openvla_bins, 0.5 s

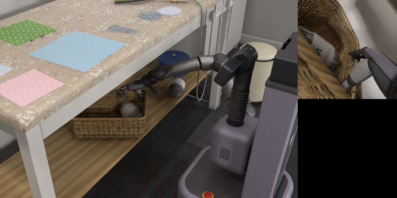R -95 -5 1741, -29 71 64, -96 -18 -23, 81, tips 11 -19 99, 17 93 103, 4 96 102, -9 98 98. Camera 1060, 0 -83 -56

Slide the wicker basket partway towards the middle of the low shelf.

128 128 128 128 129 129 255 130 129 129 128 128 128 128 128 128 127 128 128
